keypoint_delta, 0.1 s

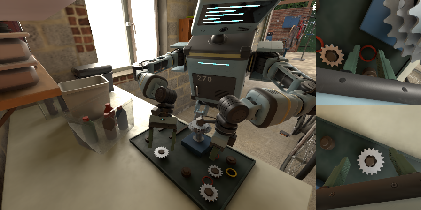R -6 421 442, -13 81 -57, -98 0 22, 80. L 201 442 416, -12 99 7, 56 1 83, 34. Base. Camera 480, -2 46 89, 100 5 0

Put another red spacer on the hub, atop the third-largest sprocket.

R500500500 L500458501489499491509499503 B500500500
